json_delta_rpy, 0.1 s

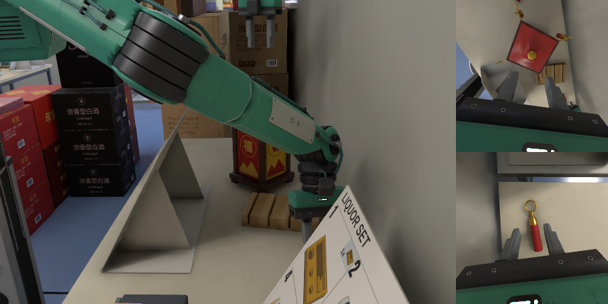R 621 -411 66, -2 -26 -96, -100 8 0, 40. L 639 72 417, -1 -2 -100, 72 -69 1, 48. Base. Camera 321 -1038 528, 18 92 -35, 98 -20 -4

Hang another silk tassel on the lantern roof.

{"right": {"position": {"x": -0.6, "y": 0.4, "z": -4.7}}}
